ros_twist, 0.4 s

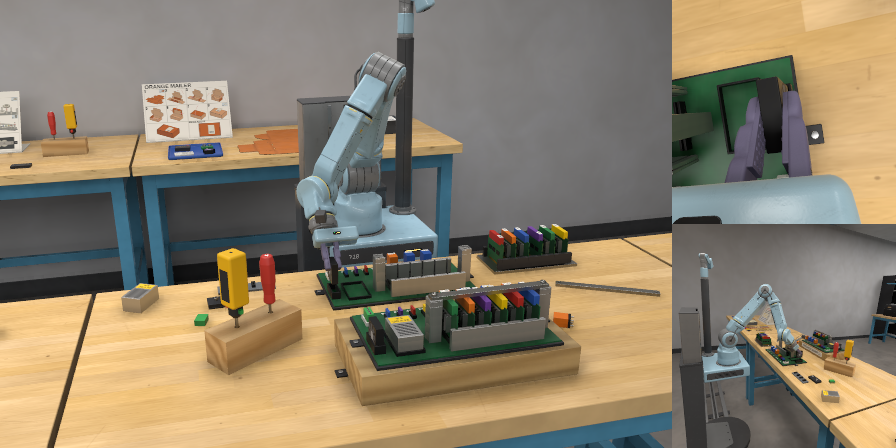R 521 -196 86, 70 -1 -71, -2 -100 0, 14. Base. Camera 1901 -507 686, -92 22 -33, 24 97 -2

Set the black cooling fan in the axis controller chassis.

twist: {linear: {x: -0.002, y: 0.002, z: -0.011}, angular: {x: 0.00, y: 0.00, z: 0.00}}
gripper: {position: 0.000}
cmd_vel: {linear: {x: 0.000, y: 0.000}, angular: {z: 0.000}}
